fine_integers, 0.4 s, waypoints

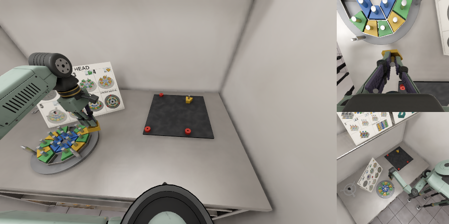R 585 334 136, 0 0 -100, 100 -9 0, 10. Base. Camera 239 -2 508, 73 -2 -68, -2 -100 0
58451,33351,13613,23134,21222,45,1037,0,0,0

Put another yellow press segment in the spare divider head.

48126,46510,12440,24407,19770,-78,644,2,9,0
